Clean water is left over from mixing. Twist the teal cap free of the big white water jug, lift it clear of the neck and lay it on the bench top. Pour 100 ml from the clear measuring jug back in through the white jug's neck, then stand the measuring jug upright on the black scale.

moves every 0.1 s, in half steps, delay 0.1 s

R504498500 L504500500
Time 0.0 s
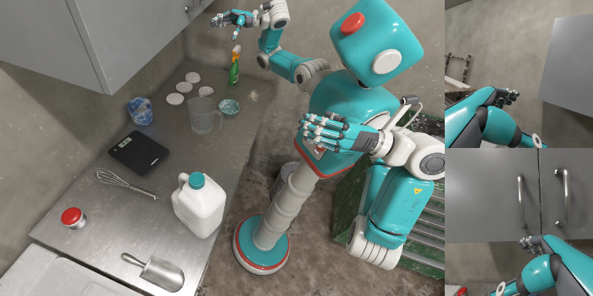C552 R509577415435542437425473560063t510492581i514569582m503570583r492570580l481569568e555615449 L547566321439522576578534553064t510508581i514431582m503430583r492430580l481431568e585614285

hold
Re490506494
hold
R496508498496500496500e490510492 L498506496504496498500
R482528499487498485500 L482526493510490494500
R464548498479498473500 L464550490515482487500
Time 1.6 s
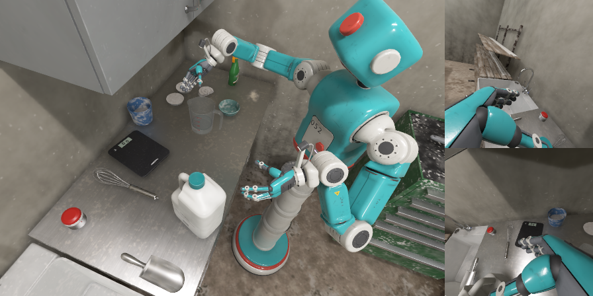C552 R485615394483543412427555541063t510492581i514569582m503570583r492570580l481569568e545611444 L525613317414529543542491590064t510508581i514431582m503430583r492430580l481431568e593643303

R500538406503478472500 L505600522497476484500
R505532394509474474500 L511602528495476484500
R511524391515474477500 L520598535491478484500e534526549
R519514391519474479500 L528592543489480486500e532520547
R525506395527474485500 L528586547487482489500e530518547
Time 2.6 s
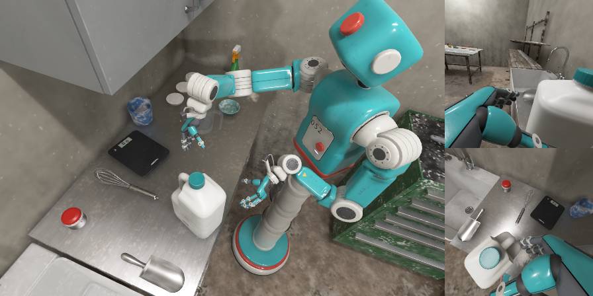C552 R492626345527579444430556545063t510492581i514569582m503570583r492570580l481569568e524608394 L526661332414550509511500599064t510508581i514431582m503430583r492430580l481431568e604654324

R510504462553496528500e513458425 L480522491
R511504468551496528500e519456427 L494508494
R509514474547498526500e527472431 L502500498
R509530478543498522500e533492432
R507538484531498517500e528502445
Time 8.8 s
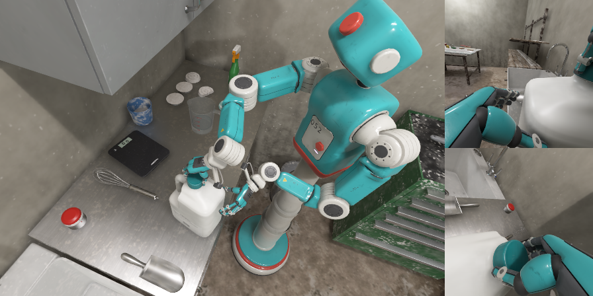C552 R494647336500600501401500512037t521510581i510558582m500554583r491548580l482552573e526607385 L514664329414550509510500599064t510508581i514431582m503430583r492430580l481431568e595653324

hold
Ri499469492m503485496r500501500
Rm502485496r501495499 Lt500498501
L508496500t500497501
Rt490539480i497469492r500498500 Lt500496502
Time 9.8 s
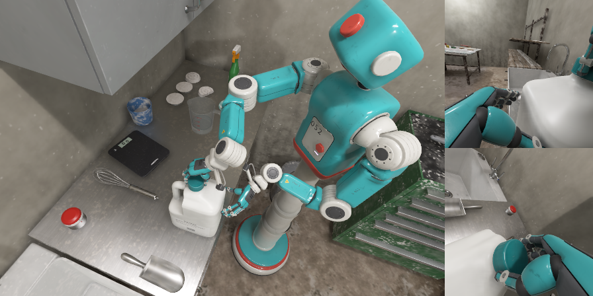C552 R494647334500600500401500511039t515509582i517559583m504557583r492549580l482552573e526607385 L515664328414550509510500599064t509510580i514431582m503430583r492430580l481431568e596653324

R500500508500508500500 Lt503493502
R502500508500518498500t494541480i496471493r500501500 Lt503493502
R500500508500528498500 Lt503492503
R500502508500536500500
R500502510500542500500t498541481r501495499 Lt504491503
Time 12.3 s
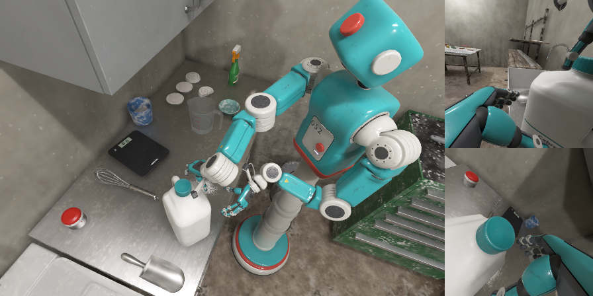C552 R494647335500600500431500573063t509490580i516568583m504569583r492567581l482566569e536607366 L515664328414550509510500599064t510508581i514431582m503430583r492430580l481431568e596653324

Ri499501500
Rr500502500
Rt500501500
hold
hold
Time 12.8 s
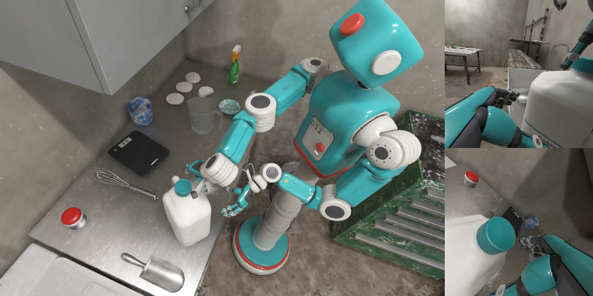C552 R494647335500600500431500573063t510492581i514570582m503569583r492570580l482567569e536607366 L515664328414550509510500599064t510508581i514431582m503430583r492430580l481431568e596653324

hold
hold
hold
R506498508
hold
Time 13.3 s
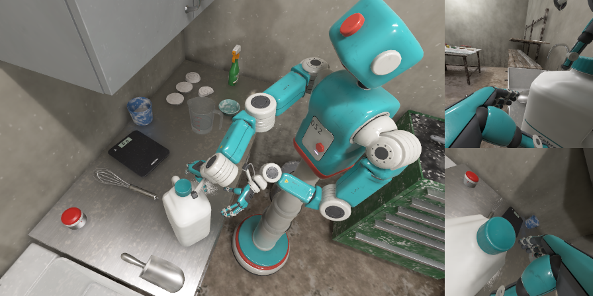C552 R494647335500600500431500573063t510492581i514570582m503569583r492570580l482567568e536607367 L515664328414550509510500599064t510508581i514431582m503430583r492430580l481431568e596653324

hold
hold
R504472504500484500500 L508498506
R500450502500466500500 L512496509
R492458498500446500500 L517496513e504500496
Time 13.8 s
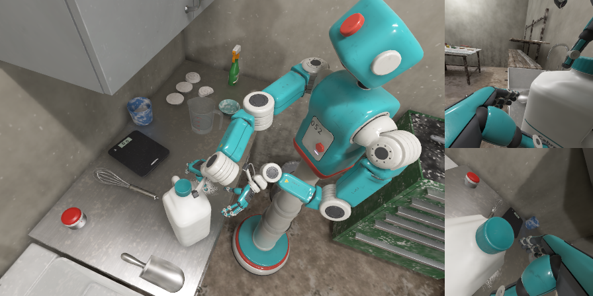C552 R494645335500600500428500569063t509492581i514570582m503569583r492570580l482568568e534606369 L515664328414550509510500600064t510508581i514431582m503430583r492430580l481431568e596653324

R486478493500430500500e476484541 L519496513
R484490491500424500500 L517496511
R483496489500422500500 L515496511
R481496489500420500500 L514496509
R481500489500422500500 L514496509
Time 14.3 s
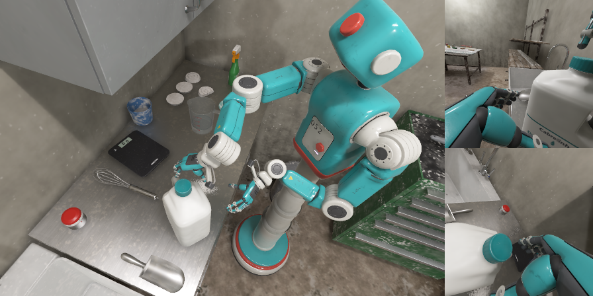C552 R489639332500600500400500506063t509492581i514570582m503569583r492570580l482568568e526603383 L519663331414550509510500599064t510508581i514431582m503430583r492430580l481431568e599653324

R486512491500432500500 L512498507
R490524492498446500500 L510498506
R496532496498468500500
R500536500
R504524500
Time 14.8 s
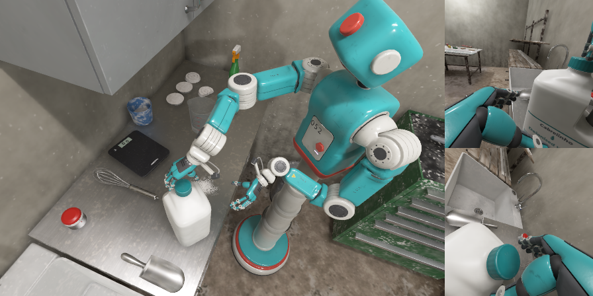C552 R485645330500600499409500459063t509492581i514570582m503569583r492570580l482568568e525607386 L521663333414550509510500599064t510508581i514431582m503430583r492430580l481431568e600654325

hold
R504500502
hold
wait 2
R504498500 L500500502
R504498498
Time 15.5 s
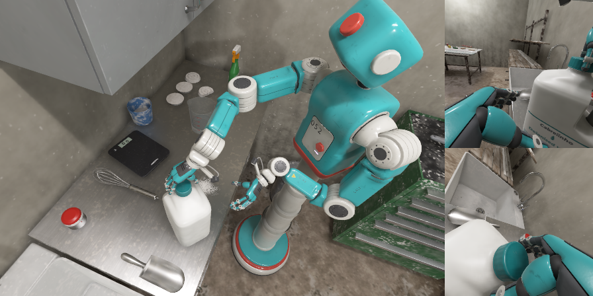C552 R485647330500600500409500459063t509492581i514570582m503569583r492570580l482568568e526608386 L521663333414550509510500599064t510508581i514431582m503430583r492430580l481431568e600654325

hold
L502498500
hold
hold
R502498500t500510501i500493501m500495500r500495500l500496502
R502498498
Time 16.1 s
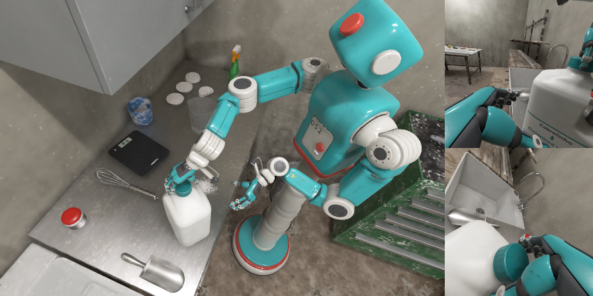C552 R485647329500600500409500459063t510494581i514568583m503568583r492569580l482567569e526608385 L521663333414550509510500599064t510508581i514431582m503430583r492430580l481431568e600654325

Ri500494500m500495500r500495500l500496502
Rt500506500i500496500m500495500r500495500l500495502
Rt500506500i500496500m500495500r500495500l500495502
Rt500501500i500495500m500495500r500495500l500495501
Rm500495500r500495500l500495500
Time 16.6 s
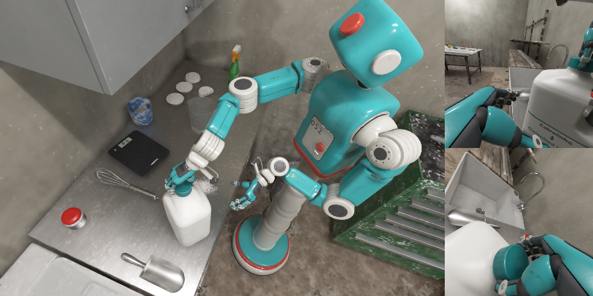C552 R485647329500600500409500459047t509502582i514558583m503560583r492561580l482558572e526608384 L521663333414550509510500599064t510508581i514431582m503430583r492430580l481431568e600654325

Ri500496500m500495500r500495500l500496500
R504494500i500495500m500495500r500495500l500496500
R504490502m500495500r500495500l500495500
R504486502t501503501i500501500m499500500r500494500l500498500
R506484502t501521498i499492499m500496499r500496500
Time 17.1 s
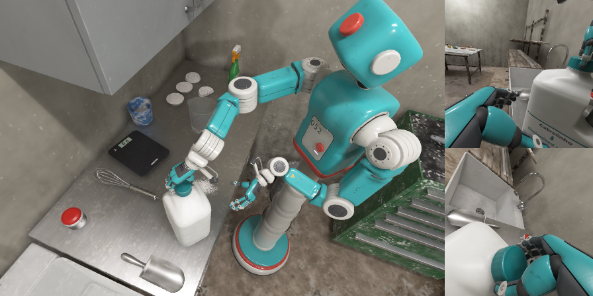C552 R484646328501600500409500459044t509501582i514555583m503555583r492553580l482551572e526607384 L521663333414550509510500599064t510508581i514431582m503430583r492430580l481431568e600654325

R506484502t503538491i499483497m500492498
R504488502t505546480i499475493m500487496
Rt505544481m500486496r500499500
Rt505544480i499473492m501484495r500492498l500498500
R502490502500500502500
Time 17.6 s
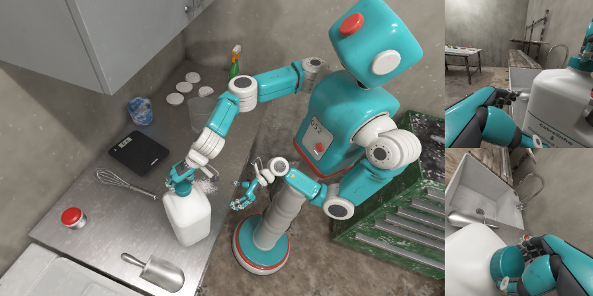C552 R485644329501600500409501459040t509505582i513555583m502555583r492551580l482551572e526607385 L521663333414550509510500599064t510508581i514431582m503430583r492430580l481431568e600654325

Rl500499500
Ri501474492m501486496r501494499
R502492502t502526495i501487498m500493499r500498500
R502496502t500501500i500501500m500501500r500501500
Rt500498500i499503500m500503500r500503500l500502500
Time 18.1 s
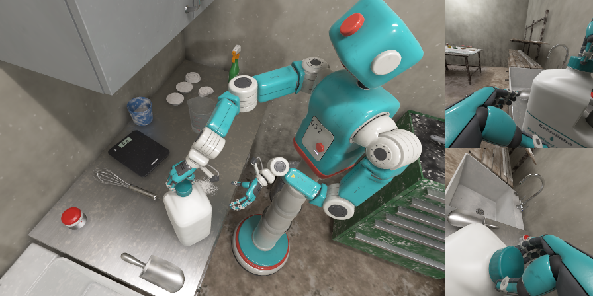C552 R485644329500600500409500459042t509502582i513554583m502554583r491549580l482550572e526607385 L521663333414550509510500599064t510508581i514431582m503430583r492430580l481431568e600654325

R500498502t500497500i499505500m500505500r500505500l500504500
Rt500492499i500511500m500510500r500512500l500511499
Rt500494499i501508500r500512500l500512498
Rt500497500i501504500m501504500
R506504504t500503501
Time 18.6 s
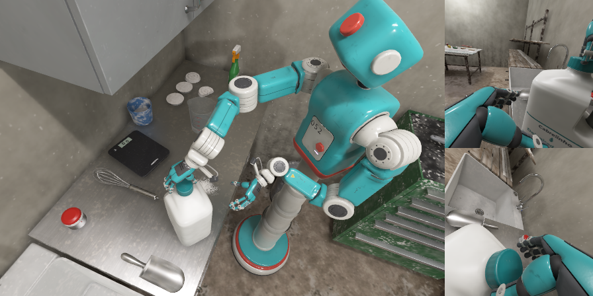C552 R484645328500600500409500459061t509493581i513564583m502564583r491563580l481563570e526607384 L521663333414550509510500599064t510508581i514431582m503430583r492430580l481431568e600654325

R508514504t500504501
R508516502t500504501e502502492
Rt500503500
Ri501500500
R502500502t501503500
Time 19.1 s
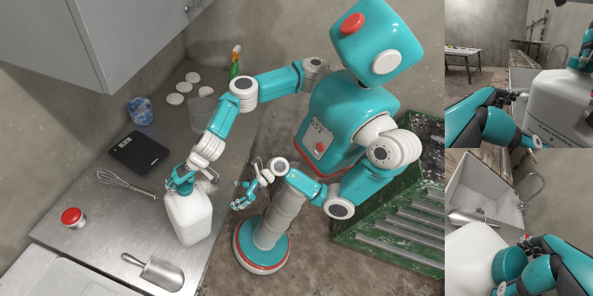C552 R485647329500600500409500459057t509497582i513564583m503564583r491564580l482564570e526607384 L521663333414550509510500599064t510508581i514431582m503430583r492430580l481431568e600654325

hold
Rt500501500i500497499m500496499r500495500l500496502
hold
Ri500496500m500495500r500495500l500496502
Ri500494500m500495500r500495500l500495501
Ri500494500m500495500r500495500l500495500
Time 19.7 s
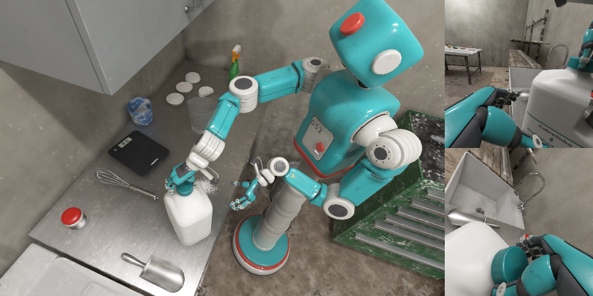C552 R485647329500600500409500459052t510497582i514560583m503559583r491558580l481559572e526607384 L521663333414550509510500599064t510508581i514431582m503430583r492430580l481431568e600654325

Ri500495500m500495500r500495500l500496500
Ri500495500m500495500r500495500l500496500
Ri500495500m500495500r500495500l500495500
Ri500495500m500495500r500495500
Rt500503501i500499500m499500500r500496500l500496500
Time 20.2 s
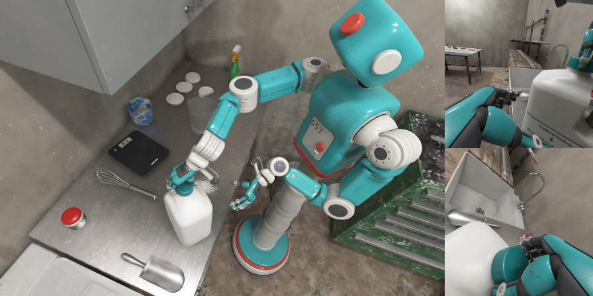C552 R484647329500600500409500459045t510497582i514552583m503551583r491549580l482551572e526607384 L521663333414550509510500599064t510508581i514431582m503430583r492430580l481431568e600654325

Rt501522500i500492499m500497499
Rt502540494i499483496m500492498
Rt504549484i499476492m501487496
Rt504546484i499475491
Ri500474490m501485495r501498500l500499500
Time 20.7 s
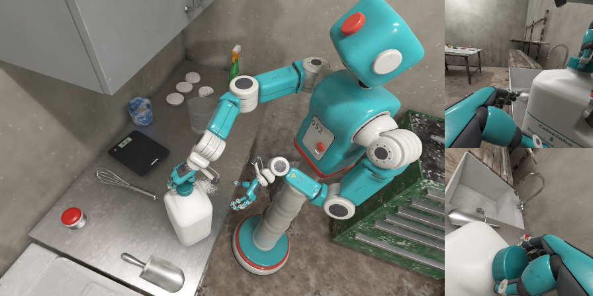C552 R485647329500600500409500459040t509502582i512552583m503552583r491548580l482548572e526607384 L521663333414550509510500599064t510508581i514431582m503430583r492430580l481431568e600654325

Ri501473490m500484495r501493498
hold
hold
hold
R502494500
R502490500
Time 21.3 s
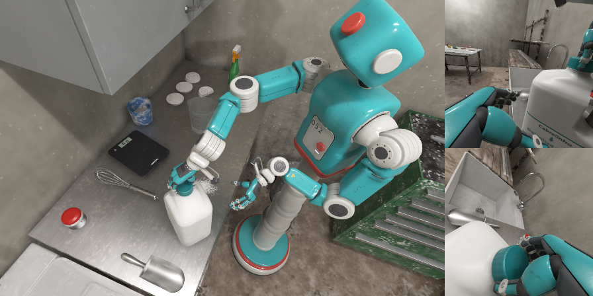C552 R485647329500600500409500459040t510501582i516551583m502551583r492546580l481547572e526607384 L521663333414550509510500599064t510508581i514431582m503430583r492430580l481431568e600654325

R500484500
R498478498
R500472498
R504468502
R506466504t504546483i497475491m501487495
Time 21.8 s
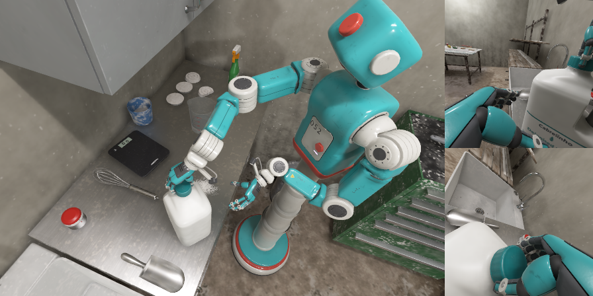C552 R483646328501600500409501459040t510502582i516552583m502551583r492545580l481547572e526606384 L520663333414550509510500599064t510508581i514431582m503430583r492430580l481431568e600654325

R510466502
hold
hold
hold
hold
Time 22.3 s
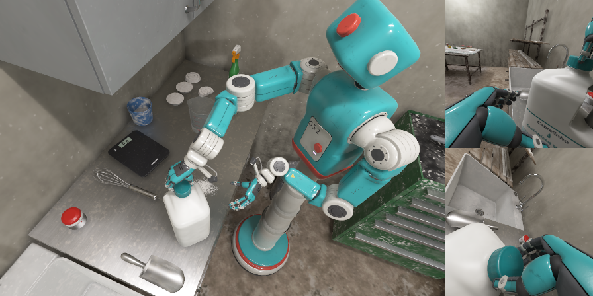C552 R484644328500600500409500459039t513503582i510553583m502552583r491546580l481547572e525606385 L521663333414550509510500600064t510508581i514431582m503430583r492430580l481431568e601654325

R508478508
R513478511
R519480515
R525482521
R529484527
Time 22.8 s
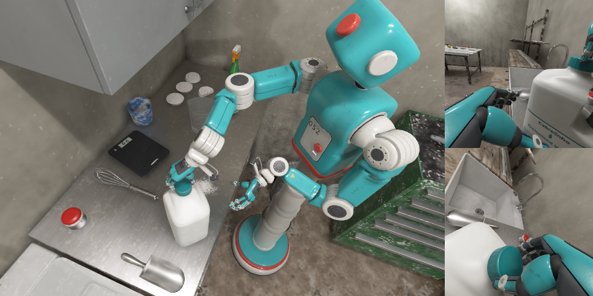C552 R485644330500600500409500459039t514504583i510554583m502552583r491546580l481547572e524606389 L521663333414550509510500599064t510508581i514431582m503430583r492430580l481431568e601654325

R529468531
R532470535
R532480535t501544480i503471490m501484494r501495499l500498500
R527520531t502516488i502480492m501486497r500497500l500488500
R519524523t497480507i502502503m500502504r500502502
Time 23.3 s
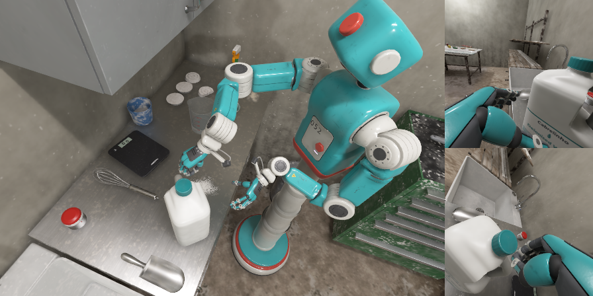C552 R493640338499600499409499459000t512535575i512538580m503538578r492541579l481546572e523605399 L522663333414550509510500599064t510508581i514431582m503430583r492430580l481431568e600654325

R511510512t497490507i502501502m499503504r499498501l501493500
Ri501499501m498501503r500497501l501495499
Rt499501502r500496500
Rt500504500i500496500m500496500r500495500
R502498502t500496500i500505500m500509500r500508500l500507501
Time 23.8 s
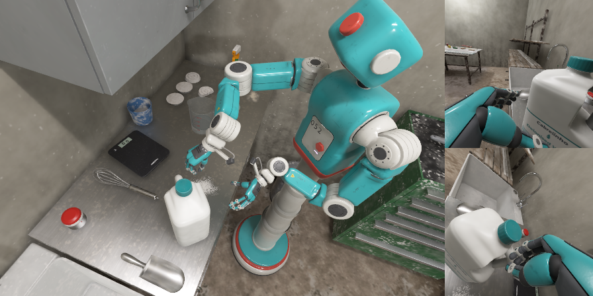C552 R494642340500600500409500459001t510525582i514536583m503536582r492538580l482534572e523606401 L521663333414550509510500599064t510508581i514431582m503430583r492430580l481431568e600654325

R494498504t500478500i500521500m500521500r500519500l500521501
R486496509i500522500m500519500l500520501
R482496511m500514500l500514500
R478496511t500494499m500506500r500506500l501507499
R472500507l501505499
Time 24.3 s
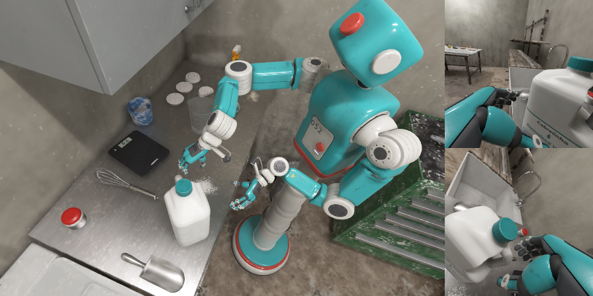C552 R490642342500600500409500459042t510505582i514557583m503556583r492555580l481555573e523606402 L521663333414550509510500599064t510508581i514431582m503430583r492430580l481431568e600654325

R468508499500498500500
R470514493
R472520491
R480526491500498502500
R488528495
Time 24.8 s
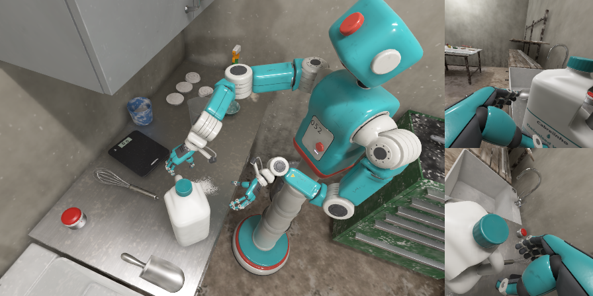C552 R481646341500600500409500458044t510504582i514558583m503558583r492558581l482559572e524608397 L521663333414550509510500599064t510508581i514431582m503430583r492430580l481431568e600654325

R494528498
R500528500500500500500
R504526500
R504522500
R504518500
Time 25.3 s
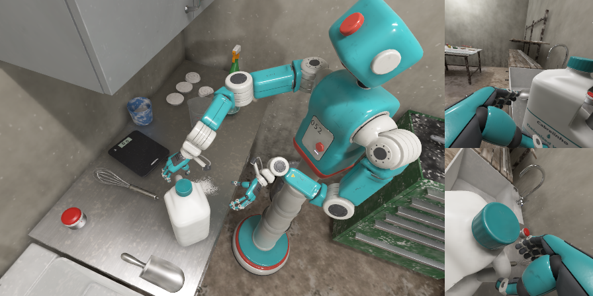C552 R480654341500600500409500458044t510504582i514558583m503558583r492558581l482559572e524612394 L521663333414550509510500599064t510508581i514431582m503430583r492430580l481431568e600654325

R506516500
R504512502
R504510502
hold
hold
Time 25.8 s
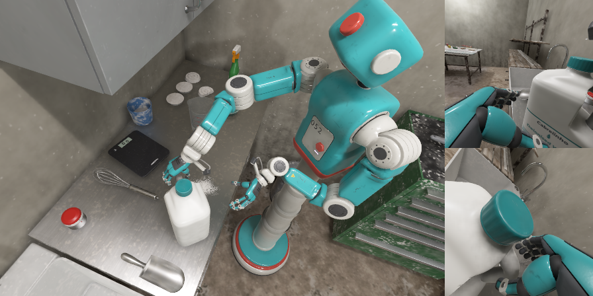C552 R480658341500600500409500458044t510504582i514558583m503558583r492558581l482559572e525613394 L521663333414550509510500599064t510508581i514431582m503430583r492430580l481431568e600654325

hold
hold
hold
hold
R506498500
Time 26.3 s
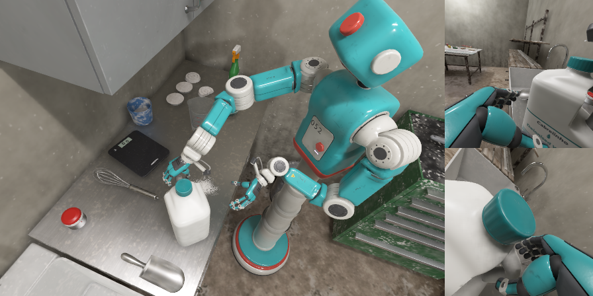C552 R480658341500600500409500458044t510504582i514558583m503558583r492558581l482559572e525613394 L521663333414550509510500599064t510508581i514431582m503430583r492430580l481431568e600654325

hold
hold
Rt500504500i500497500m500498500r500498500l500499500
Rt500506500i500494500m500495500r500496500l500495500
Rt500506500m500495500r500495500
Rt500505500i500495500m500495500r500495500l500496500
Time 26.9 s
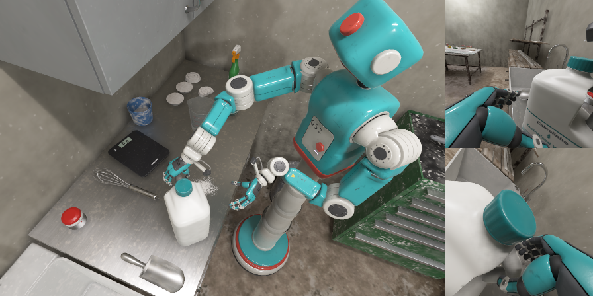C552 R480658341500600500409500458034t510509582i514553583m503554583r492555581l482555572e525613394 L521663333414550509510500599064t510508581i514431582m503430583r492430580l481431568e600654325

Rt500504500i500495500m500495500r500495500l500495500
Rt500504500i500495500m500495500r500495500l500495500
Rt500504500i500495500m500495500r500495500l500496500
Rt500504500i500496500m500495500r500494500l500495500
Rt500504500i500496500m500495500r500494500l500495500
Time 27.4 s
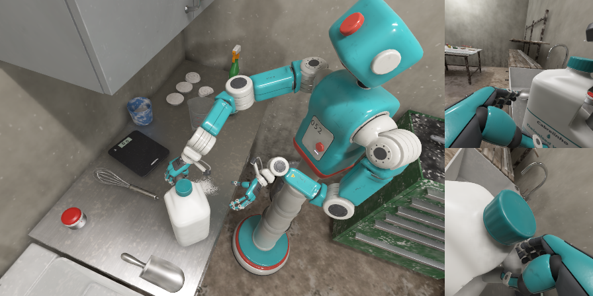C552 R480658341500600500409500458022t510514582i514546583m503547583r492547581l482548572e525613394 L521663333414550509510500599064t510508581i514431582m503430583r492430580l481431568e600654325

Rt500499500i500496500m500495500r500494500l500495500
Ri500496500m500495500r500494500l500495500
R504498500i500495500m500500499r500494500l500495500
Ri500495500r500494500l500495500
Ri500495500r500497499l500495500
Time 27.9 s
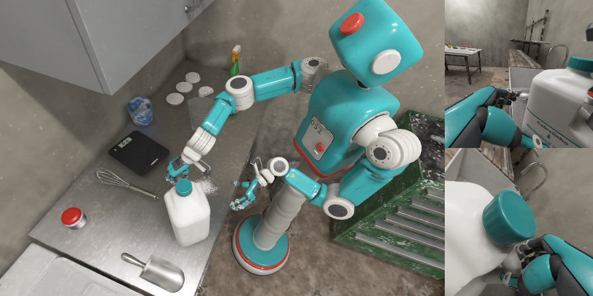C552 R480658340500600500409500458019t510513582i514540583m503544582r491539581l482540572e525613394 L521663333414550509510500599064t510508581i514431582m503430583r492430580l481431568e600654325

Rt500503500l500496500
Rt502521494i499490496m500495499r501496498l500499500
Rt504534483i499483490m500490496r501494498
Rt503531485i499484491m500492497
Rt503530485i499482491m501490497r501492497l500498500
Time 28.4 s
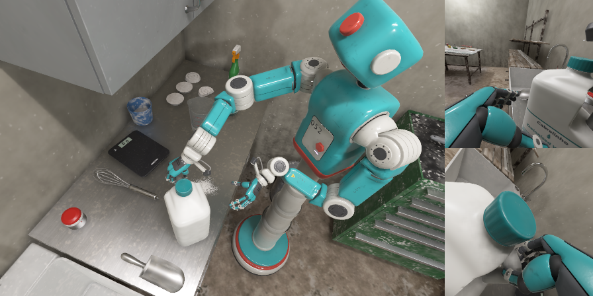C552 R480658340500600500410500457004t515525579i513535581m502543582r491539581l482537572e525613394 L521663333414550509510500599064t510508581i514431582m503430583r492430580l481431568e600654325

Rt500525484i499484491m501489496r501493497
Rt500520486i499482490m501490496r501493497 L502498504
Rt500521483i499480488m501490495
hold
Rt500523481i498476486m500488495l500497500
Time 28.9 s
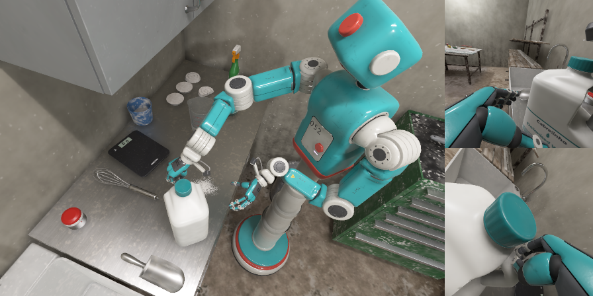C552 R479658340500600500409500458000t516533577i514536582m504538581r491534580l482535572e525613394 L521663333414550509510500599064t510508581i514431582m503430583r492430580l481431568e600654325

R508498506r501496498
R508498508502496500500i498474485m500488495l500496500
R511498512502494500500t501521482i497472483l501497500
R513498515500492500500t501521482i497471483m501489495
R515500519500492500500
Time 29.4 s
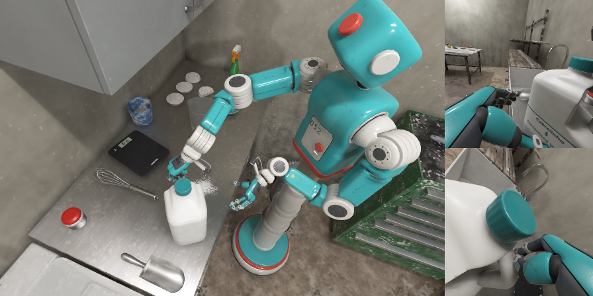C552 R480658342500600500411500454000t515536576i514538584m506536582r492531578l482531572e525613397 L521663333414550509510500599064t510508581i514431582m503430583r492430580l481431568e600654325

R513500517500494500500
Rt501521481i496470481
R508498506m498489494
hold
hold
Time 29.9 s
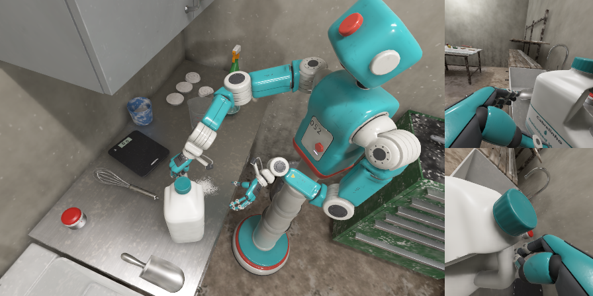C552 R481657344500600500413500451000t515536576i515538584m503534582r492531578l482530572e524613399 L521663333414550509510500599064t510508581i514431582m503430583r492430580l481431568e600654325

R506498502m500489494
hold
hold
hold
Rt502522480i496470481
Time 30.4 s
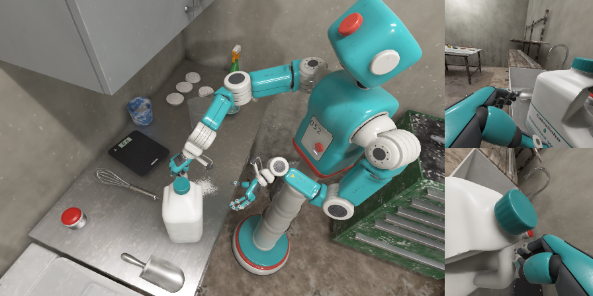C552 R481657344500600500413500451000t515536576i515538584m503533582r492531578l482530572e524613399 L521663333414550509510500599064t510508581i514431582m503430583r492430580l481431568e600654325

R506494502t501520483i496474485m501492495r500501501l499501500
R506486502t498503499i499489496m500506501r499512505l496512502
R506474502t496476507i500516501m500526503r499527505l495528500
R504466502t496459505i501530499m501536502r498534502l501533496
R500462500i500531498m501526500r500524499l503525494
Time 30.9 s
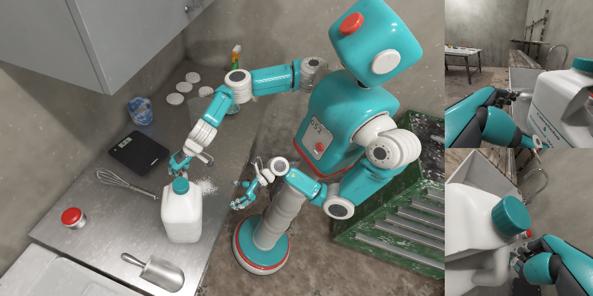C552 R481653344500600500413500451026t511517583i515551585m502555585r491555583l478555573e524611400 L521663333414550509510500599064t510508581i514431582m503430583r492430580l481431568e600654325

R498456498t499475498i499519497m501515498r501513498l503513495
R500452496500502500500r501507498l501506497
R504452494500510500500i499502499
R505458488500518500500
R507472482500524500500
